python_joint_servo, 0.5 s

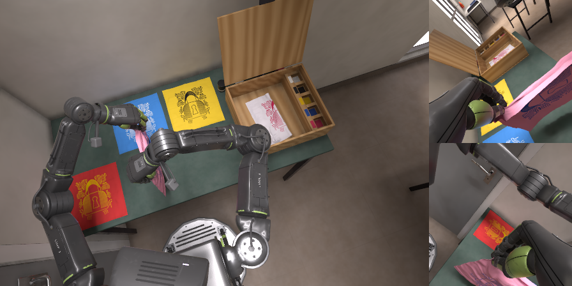R joints 88 27 -57 113 102 -84 -3, 345 7 341, 2 -1 -100, -3 100 -1, 0, tips 16 41 124, 22 49 125, 6 49 126, -12 47 122, -28 49 109. L joints 87 16 -60 65 100 -88 -40, 538 7 309, -1 0 -100, 1 100 0, 0, tips 15 -58 121, 22 -66 126, 3 -62 124, -13 -59 121, -27 -60 109. Torso joints 430. Base. Camera 100 -162 1194, 32 -8 -95, -33 -94 -3
right.servo_j([1.530, 0.464, -0.993, 1.975, 1.784, -1.457, -0.049])
right.gripper.move(0.000)
right.move_thumb(0.016, 0.041, 0.124)
right.move_index(0.022, 0.049, 0.125)
right.move_middle(0.006, 0.049, 0.126)
right.move_ring(-0.012, 0.047, 0.122)
right.move_little(-0.028, 0.049, 0.109)
left.servo_j([1.524, 0.276, -1.042, 1.143, 1.738, -1.529, -0.691])
left.gripper.move(0.000)
left.move_thumb(0.015, -0.058, 0.121)
left.move_index(0.022, -0.066, 0.126)
left.move_middle(0.003, -0.062, 0.124)
left.move_ring(-0.013, -0.059, 0.121)
left.move_little(-0.027, -0.060, 0.109)
torso.move(0.430)
base.move(0.000, 0.000, 0.000)

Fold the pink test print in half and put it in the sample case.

right.servo_j([1.517, 0.471, -1.001, 1.985, 1.774, -1.449, -0.052])
right.move_thumb(0.020, 0.075, 0.106)
right.move_index(0.019, 0.029, 0.115)
right.move_middle(0.006, 0.036, 0.120)
left.servo_j([1.513, 0.279, -1.046, 1.149, 1.734, -1.521, -0.695])
left.move_thumb(0.019, -0.082, 0.107)
left.move_index(0.020, -0.045, 0.119)
left.move_middle(0.005, -0.055, 0.122)
left.move_little(-0.027, -0.061, 0.109)
torso.move(0.473)
